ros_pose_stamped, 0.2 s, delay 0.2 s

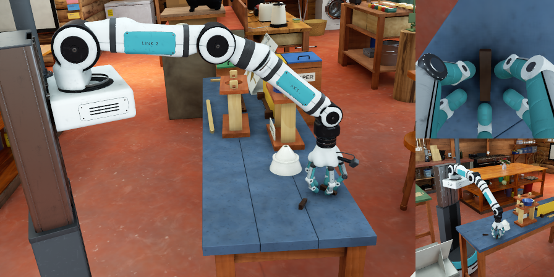R 723 -171 15, 1 0 -100, -83 56 0, 45, tips 0 -30 147, 29 -9 147, 18 25 146, -18 25 146, -29 -9 146. Base. Camera -11 -1106 713, 32 86 -40, 92 -37 -7
pose: {position: {x: 0.7233, y: -0.1711, z: 0.0149}, orientation: {x: -0.470, y: 0.882, z: -0.001, w: 0.003}}
gripper: {position: 0.0451}
thumb: {thumb_x: 0.0000, thumb_y: -0.0304, thumb_z: 0.1468}
index: {index_x: 0.0290, index_y: -0.0090, index_z: 0.1465}
middle: {middle_x: 0.0181, middle_y: 0.0249, middle_z: 0.1464}
ring: {ring_x: -0.0179, ring_y: 0.0247, ring_z: 0.1464}
little: {little_x: -0.0288, little_y: -0.0093, little_z: 0.1463}
base: {forward: 0.0000, left: 0.0000, turn_left: 0.000}

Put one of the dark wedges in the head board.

pose: {position: {x: 0.7231, y: -0.1711, z: 0.0145}, orientation: {x: -0.470, y: 0.882, z: 0.000, w: 0.003}}
gripper: {position: 0.0338}
thumb: {thumb_x: 0.0000, thumb_y: -0.0231, thumb_z: 0.1469}
index: {index_x: 0.0240, index_y: -0.0080, index_z: 0.1465}
middle: {middle_x: 0.0145, middle_y: 0.0201, middle_z: 0.1465}
ring: {ring_x: -0.0149, ring_y: 0.0207, ring_z: 0.1464}
little: {little_x: -0.0239, little_y: -0.0080, little_z: 0.1463}
